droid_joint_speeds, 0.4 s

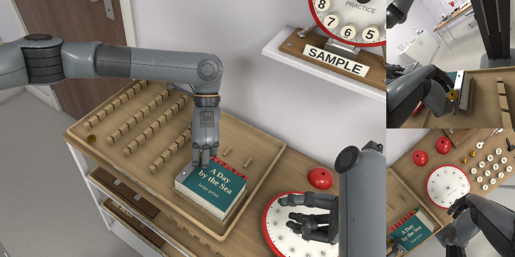R joints 38 74 -36 94 102 -90 95, 534 -314 168, -28 81 -52, 16 -50 -85, 45, tips 17 16 123, 26 78 125, 6 78 124, -13 40 66. L joints 71 19 -63 61 107 -85 -85, 552 -53 102, 0 1 -100, 71 71 1, 33, tips 17 -22 123, 26 -72 124, 6 -71 124, -13 -41 61. Torso joints 640. Base. Camera 194 -340 727, 50 43 -75, 67 -74 2

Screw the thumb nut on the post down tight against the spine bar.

[0.00, 0.00, 0.00, -0.01, 0.00, 0.00, 0.00, 0.53, 0.000, 0.000, 0.000, 0.000, 0.000, 0.000, 0.000, 0.000, 0.000, 0.000, 0.000, 0.000, -0.25, 0.71, -0.26, 1.25, -0.79, 1.29, 2.32, 0.65, 0.000, 0.000, 0.000, -0.001, 0.002, 0.000, 0.000, 0.000, 0.000, 0.000, 0.002, 0.009, -0.003, 0.000, 0.000, 0.000]
